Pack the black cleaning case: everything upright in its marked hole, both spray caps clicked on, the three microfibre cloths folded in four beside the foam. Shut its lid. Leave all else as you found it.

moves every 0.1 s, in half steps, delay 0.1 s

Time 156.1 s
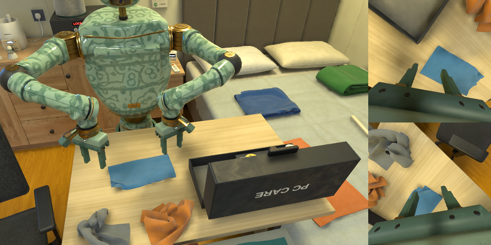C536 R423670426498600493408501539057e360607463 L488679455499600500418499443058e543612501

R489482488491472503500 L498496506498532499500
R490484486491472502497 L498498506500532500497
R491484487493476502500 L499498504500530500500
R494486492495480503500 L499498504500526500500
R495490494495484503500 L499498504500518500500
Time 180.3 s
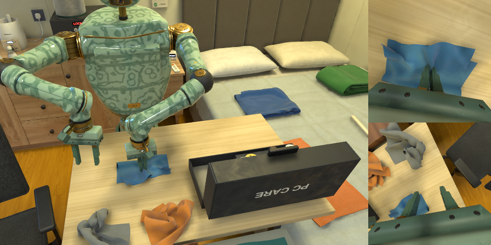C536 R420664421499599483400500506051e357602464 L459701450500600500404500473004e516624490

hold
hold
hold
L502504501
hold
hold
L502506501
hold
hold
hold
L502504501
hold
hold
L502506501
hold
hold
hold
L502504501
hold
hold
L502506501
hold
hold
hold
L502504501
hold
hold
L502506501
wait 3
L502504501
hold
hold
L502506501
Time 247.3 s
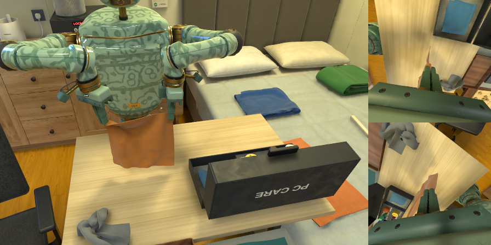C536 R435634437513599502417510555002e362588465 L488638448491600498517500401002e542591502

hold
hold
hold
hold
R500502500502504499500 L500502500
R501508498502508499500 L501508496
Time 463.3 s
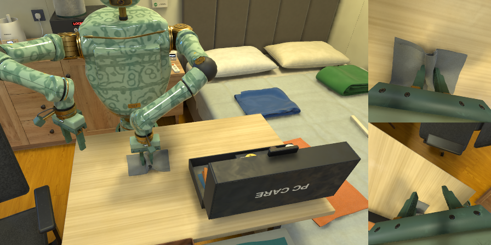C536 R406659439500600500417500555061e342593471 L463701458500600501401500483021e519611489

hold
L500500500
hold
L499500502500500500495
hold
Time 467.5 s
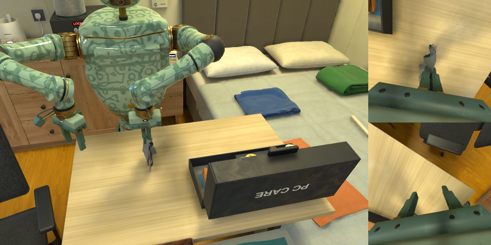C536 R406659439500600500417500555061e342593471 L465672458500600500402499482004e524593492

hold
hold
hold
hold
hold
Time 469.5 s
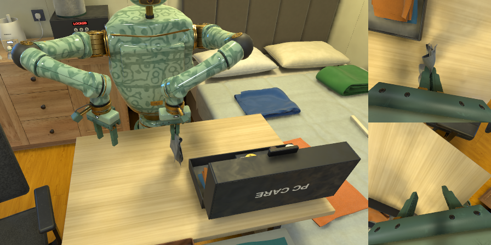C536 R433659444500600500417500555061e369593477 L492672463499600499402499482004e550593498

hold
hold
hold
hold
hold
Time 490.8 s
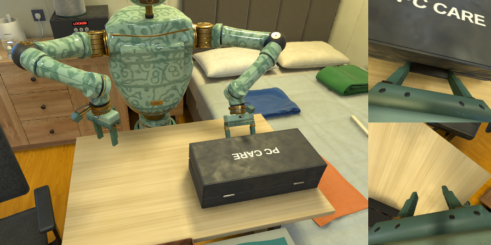C536 R432659444500600500416500555061e368593477 L557685465512582444402500480090e596607542

L502508499502500501500
L500500500500500500500
hold
L502500501502500501500
hold
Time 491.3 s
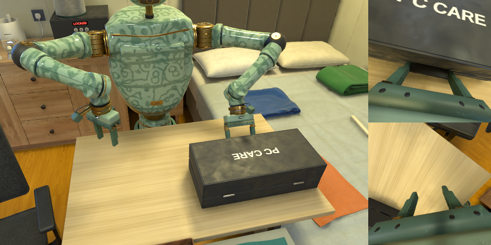C536 R432659444500600500416500555061e369593477 L557685465512582444402500480090e596607542

hold
L502502501500500500500
L502502499500500500490
L502502499502500501500
L503502497
L505504497
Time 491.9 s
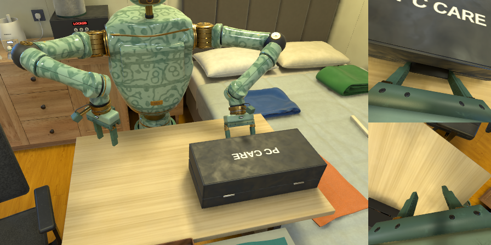C536 R432659444500600500416500555061e368593477 L557685465511583445402500480090e596607542

hold
L505504497
L503506497
L503508497
L505508497
L505510497
L505512497
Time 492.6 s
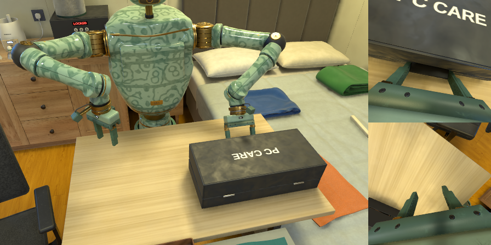C536 R432659445500600500416500555061e368593477 L557685465511582444402500480090e596607542

L505512497
L505514497504500501500
hold
L505512497
hold
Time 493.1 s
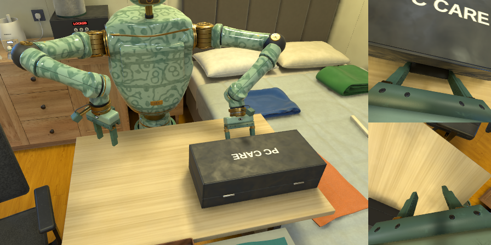C536 R432659444500600500416500555061e368593477 L557687465511583445402500480090e596608541

hold
hold
R502500501500500500540 L503502497500500500520
R502500501500500500540
R500500500500500500540 L501500498
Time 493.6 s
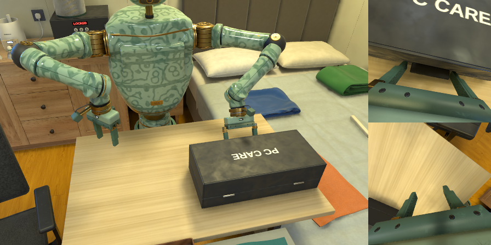C536 R432659445500600500416500555081e368593477 L558688465511583446402500480110e596608541

R498500499500500500513 L498494501500500500500
L495482511506500502500
L492474525511500503500
L493468531512500502500
L492464533514500502500
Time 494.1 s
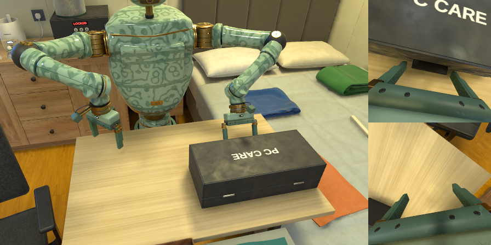C536 R432659444500600500416500555109e368593477 L557684469510586450402500480110e597606543

L490460533518500503500
L488456534522500504500
L485452537524500505500
L481450536522500504500
L480450532522500503500
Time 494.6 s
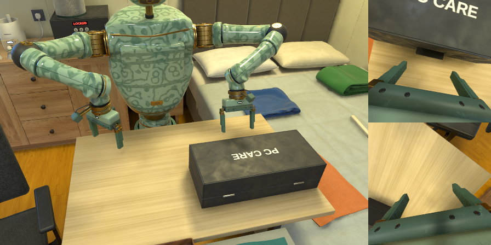C536 R432659444500600500416500555109e368593477 L553672478506594466402499480110e597599547

L481454530524500503500
R500498500 L482460526522500504500
L483462522518500503500
L486464519516500503500
L487468517516500503500
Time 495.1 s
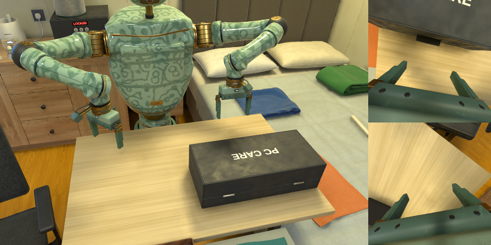C536 R432659444500600500416500555109e368593477 L548660485503599485402500480110e596592545

L485472516516500503500
L486476512514500502500e491478489
L491486508e494484494
L497494503502500501500
hold
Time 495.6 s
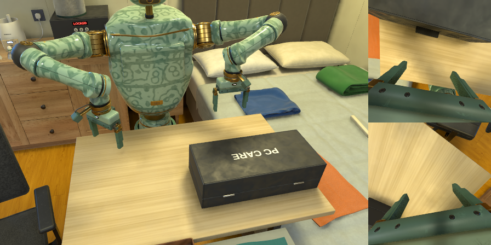C536 R432659444500600500416500555109e369593477 L545654488501600495402500480110e594587543

hold
hold
hold
hold
hold
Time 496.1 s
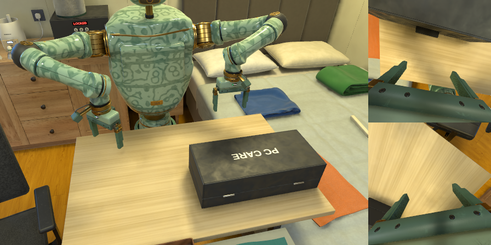C536 R432659444500600500416500555109e369593477 L545654488501600495402500480110e594587543

hold
hold
hold
hold
hold
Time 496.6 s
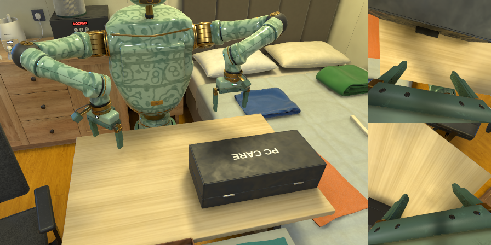C536 R432659444500600500416500555109e369593477 L545654488501600495402500480110e594587543

done
